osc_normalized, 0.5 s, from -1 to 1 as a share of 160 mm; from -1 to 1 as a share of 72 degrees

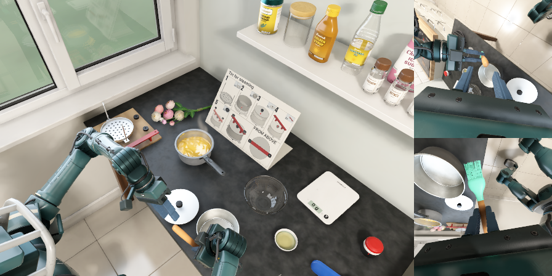R 488 -38 190, -24 47 -85, -81 -58 -9, 14. L 436 41 307, 29 -50 -81, -41 70 -58, 44. Base. Camera 345 -363 1091, 31 59 -75, 89 -46 1

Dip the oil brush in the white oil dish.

[-0.073, 0.028, 0.046, -0.001, 0.068, -0.055, 0.99, 0.000, 0.000, 0.000, 0.000, 0.000, 0.000, 0.19, 0.000, 0.000, 0.000]
